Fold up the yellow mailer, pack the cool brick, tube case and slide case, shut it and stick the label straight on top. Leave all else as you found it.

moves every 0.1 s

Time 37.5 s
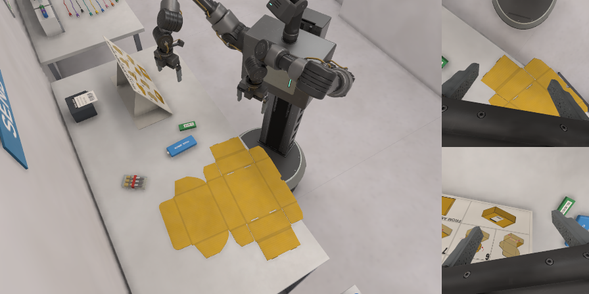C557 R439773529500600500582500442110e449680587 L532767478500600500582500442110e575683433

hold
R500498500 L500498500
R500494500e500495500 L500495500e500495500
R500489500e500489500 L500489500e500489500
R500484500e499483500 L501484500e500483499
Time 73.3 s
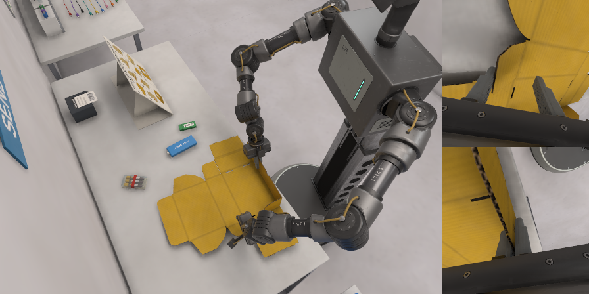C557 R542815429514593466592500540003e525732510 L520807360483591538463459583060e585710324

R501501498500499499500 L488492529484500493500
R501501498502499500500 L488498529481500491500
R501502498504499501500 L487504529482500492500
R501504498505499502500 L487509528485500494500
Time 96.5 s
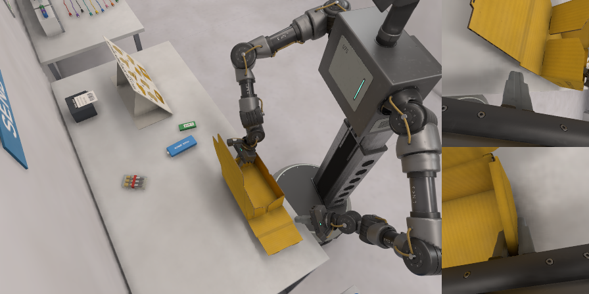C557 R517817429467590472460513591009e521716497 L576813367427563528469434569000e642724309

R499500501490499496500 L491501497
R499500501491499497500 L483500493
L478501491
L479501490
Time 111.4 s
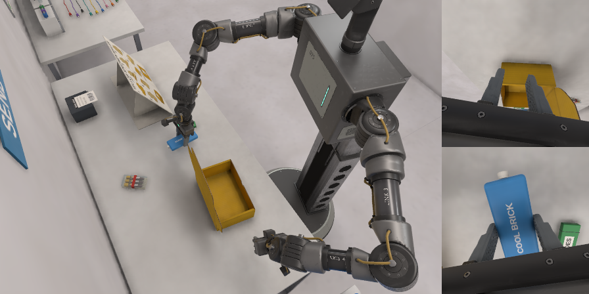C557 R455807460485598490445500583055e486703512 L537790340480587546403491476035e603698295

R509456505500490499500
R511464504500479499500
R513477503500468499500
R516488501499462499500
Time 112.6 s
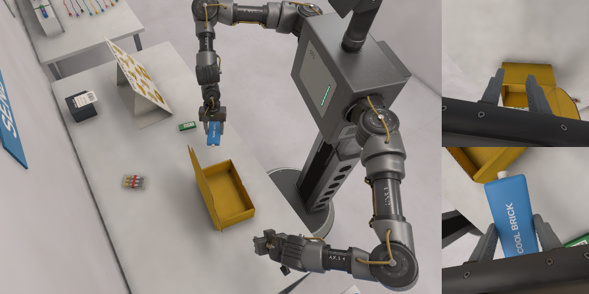C557 R495786454506597477401507507055e485683521 L537789341480587546403491476035e603697295

R545492482498508498500 Le500499500
R541494482498509498500
R536496482498508499500
R531501484499506500500
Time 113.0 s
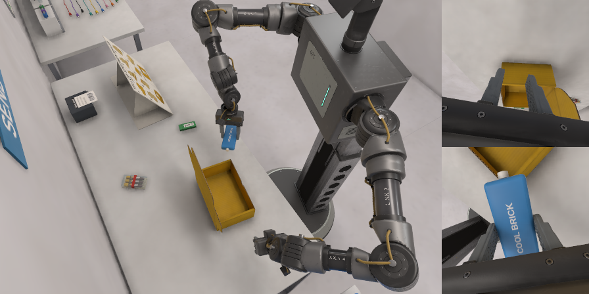C557 R511784447504596474402509518055e485683513 L537790340480587546403491476035e603697295

R518500490
R506500496
hold
hold
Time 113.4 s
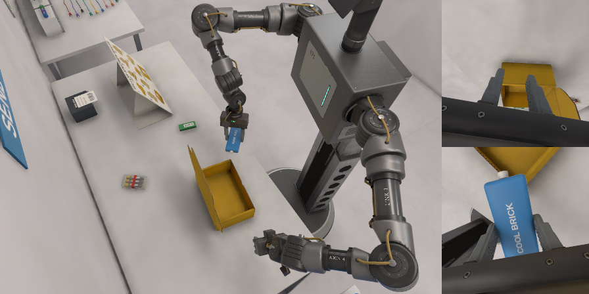C557 R514784445504596474402509520055e485684508 L537790340480587546403491476035e603697295

hold
hold
B500500501
B504500509
B510500524
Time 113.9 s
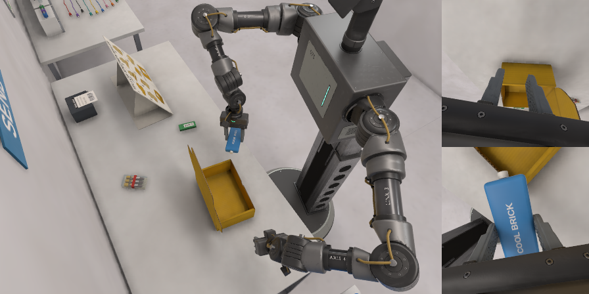C557 R514784444504596474402509519055e484684507 L537789340480587545404490475035e604697295

B517501541
R499500497 L500502498 B522501555
L500502497 B526501562
B527502565
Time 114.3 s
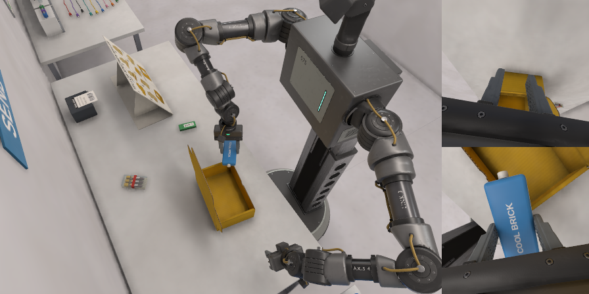C557 R508784426508596475400509504055e469684484 L547790327473587542409491461035e620697292

B526502565
L502499501 B523501556
B519501543
L500499502 B513501531
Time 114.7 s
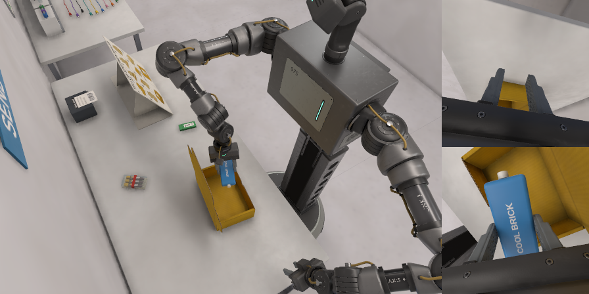C557 R506784404512596477401509486055e457684455 L561790313466587537417491445035e639697293

L499499501 B505500514
R500499503 L499499502
L500498503
hold
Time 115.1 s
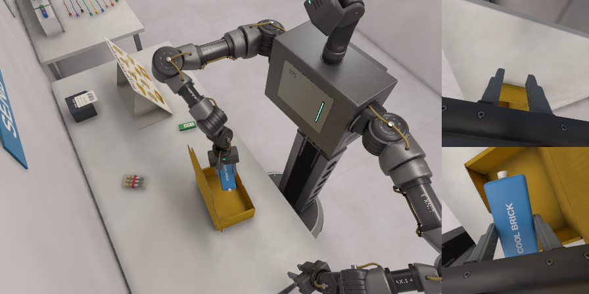C557 R506784402513596477402509484055e456684451 L563790312465587536418491443035e641697293

hold
hold
hold
hold
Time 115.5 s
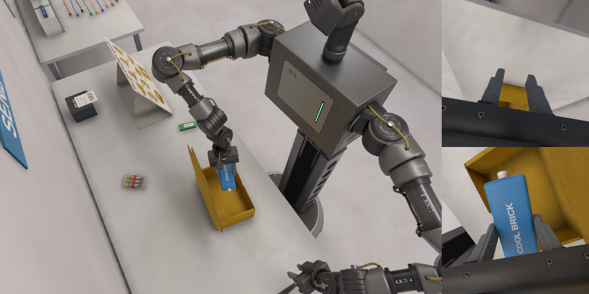C557 R506784402513596477402509484055e456684451 L563790312465587536418491443035e641697293

hold
hold
hold
R499511492501493503500
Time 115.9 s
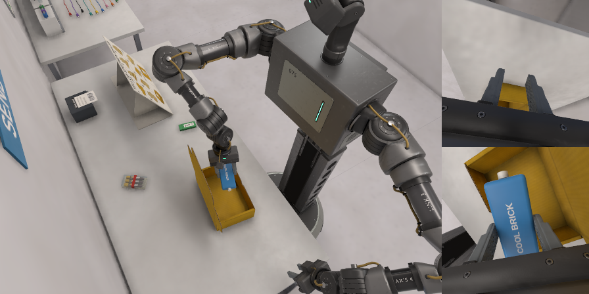C557 R506784402513596477402509484055e456684451 L563789312465587536418490443035e641697293

R499522484503486507500
R499526481504484508500
R499522482503485507500
R499514490502491504500
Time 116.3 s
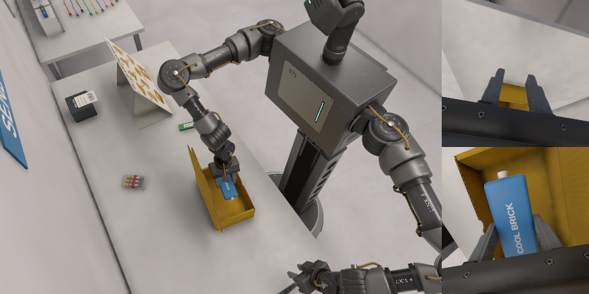C557 R505793396508598482406502467055e462689440 L563790312465587536418491443035e641697293

hold
hold
hold
hold
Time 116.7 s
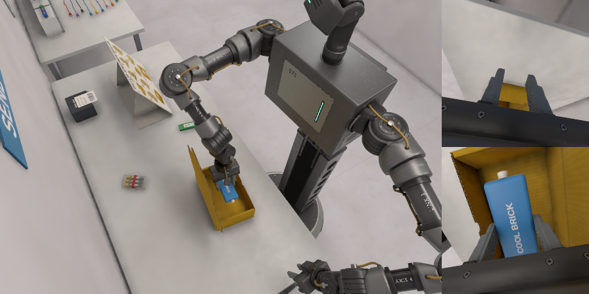C557 R505795395507598484408500462055e463690438 L563789312465587536418490443035e641697293

hold
R499515499
R498530500
R499537501
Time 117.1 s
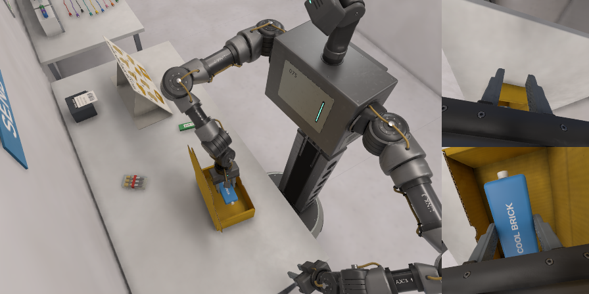C557 R505801394507599484408500462055e463695438 L563790312465587536418490443035e641697293

R499535500
R500533500e504534504
R501531501e504533506
R501525501
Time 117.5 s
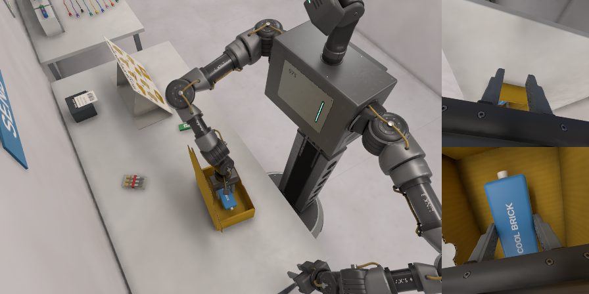C557 R504814394507599484408501462055e465709439 L563790312465587536418491443035e641697293

R500518500500500501514
R500509500
hold
R500500501
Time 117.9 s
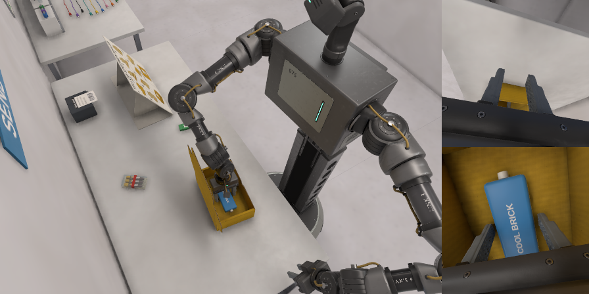C557 R505820394506599484408500462069e466713439 L563790312465587536418491443035e641697293

hold
hold
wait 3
R499500500
hold
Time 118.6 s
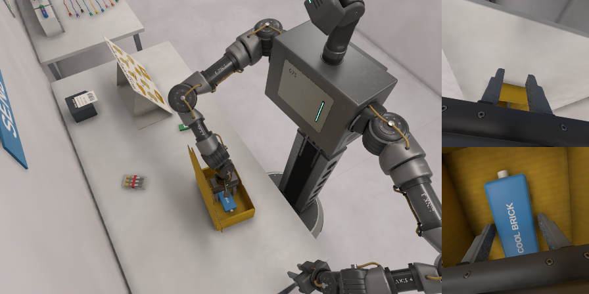C557 R505820394506599484408500462069e466713439 L563790312465587536418491443035e641697293

hold
hold
R500480501
R500461501
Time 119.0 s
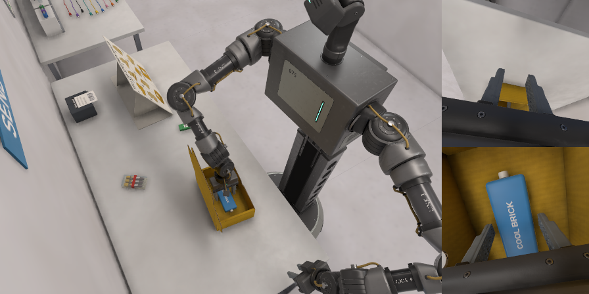C557 R504815394506599484408500462069e465711440 L563790312465587536418491443035e641697293

R500451500
R499453503500500499513
R497459515498502496500
R493467530497503493500
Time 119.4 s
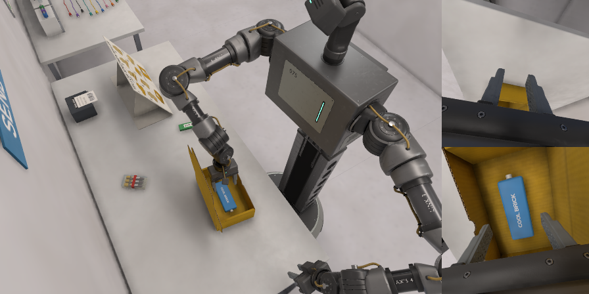C557 R504797398509598482407502463082e460697444 L564790312465587536418491443035e641697293

R489478546495505489500e471489566
R486487556494507487500
R483493560495510486500
R480494558497513486500
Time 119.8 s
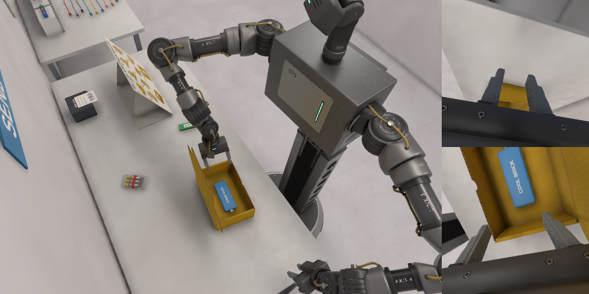C557 R497792420523594474405516474082e448695475 L563789312465587536418491443035e641697293

R477495556498516486500
R474496553500519487500e506496587
R469498551502524488500
R464501548504529489500e520503574
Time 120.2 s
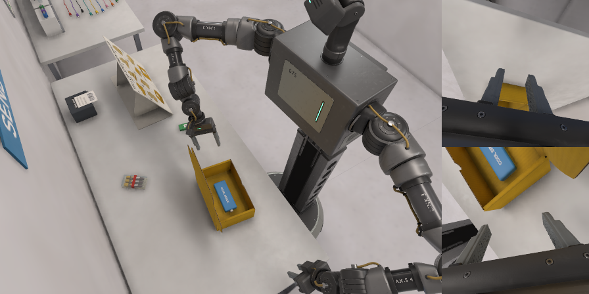C557 R485790442530589466406533503082e450694512 L563790312465587536418491443035e641697293

R459506542507535491500
R455509533510539494500
R453512519512542497500
R453514506513543500500
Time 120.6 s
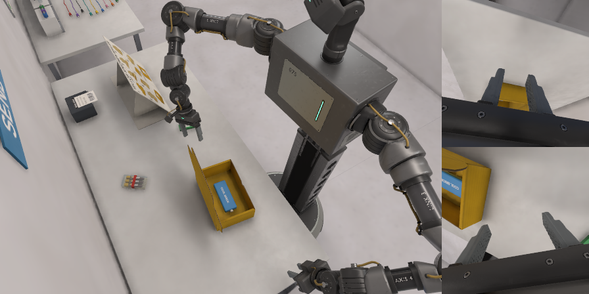C557 R467794454517592465426536557082e456696530 L563789313465587536418490443035e641697293

R452514493514543503500
R450513484514543507500e483500457
R448510473513541510500
R447506465512537513500
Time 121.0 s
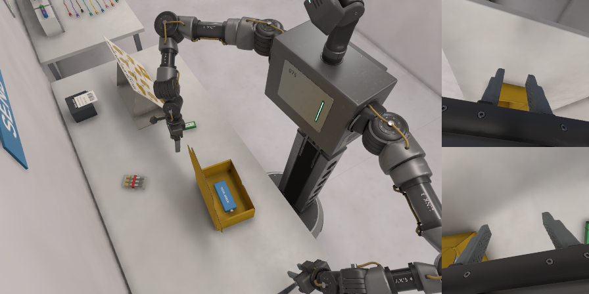C557 R449799448494597477465519592082e451697515 L563790312465587536418490443035e641697293

R451502459510530515500
R454498455508525516500
R460494455506518515500
R466492458505511514500e503499436
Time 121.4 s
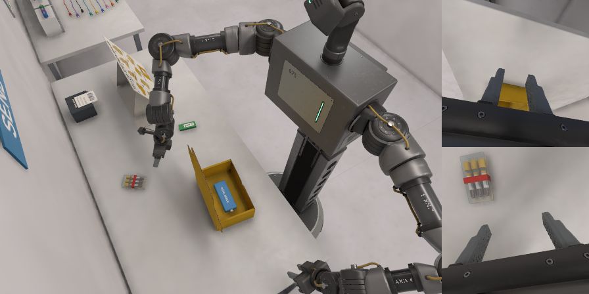C557 R428799429468595496501504600082e448699486 L563790312465587536418491443035e641697293

R473492461504506513500e506499444
R477491462503503512500e508500451
R480491464502501511500e510501456
R482492466502499509500
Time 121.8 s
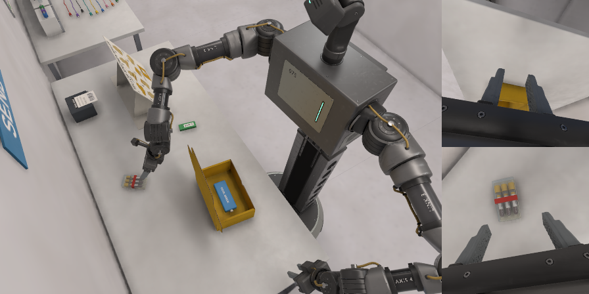C557 R419796416455589501505501600082e451699466 L563789312465587536418491443035e641697293

R490495479502499506500
R497498491
hold
hold
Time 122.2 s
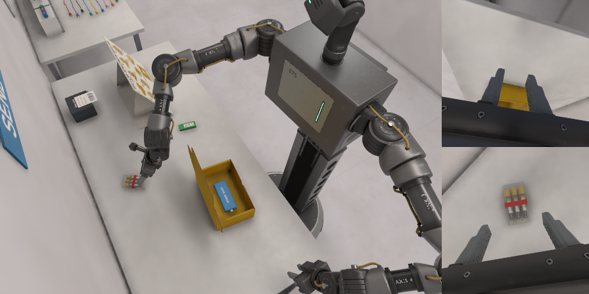C557 R417795411451587502505500600082e453699459 L563790312465587536418491443035e641697293

hold
R491516500500503500500
R482533500500506500500
R479542500500507501500
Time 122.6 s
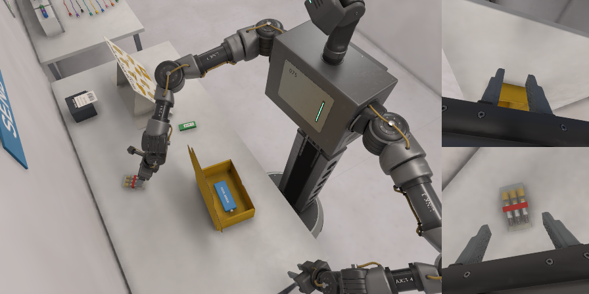C557 R413801411451587505509500600082e455704457 L563789312465587536418490443035e641697293

R479539501499506501500
R482533502499504501500
R485526502
R488522501
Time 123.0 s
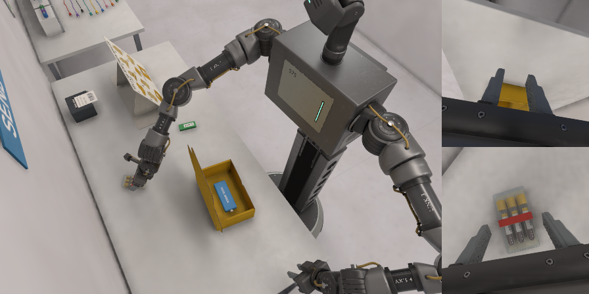C557 R406815411450587507515500599082e461717450 L563789312465587536418491443035e641697293

R489520501500500500500
R493512501
hold
hold
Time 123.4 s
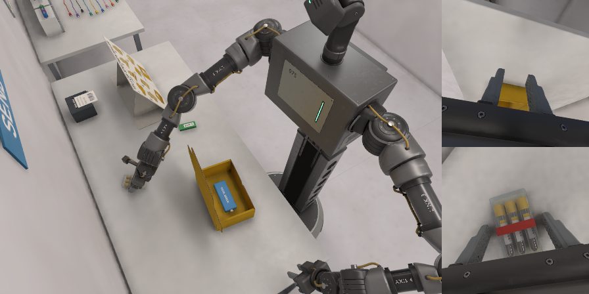C557 R403820412451587507515500599082e465722447 L563790312465587536418491443035e641697293

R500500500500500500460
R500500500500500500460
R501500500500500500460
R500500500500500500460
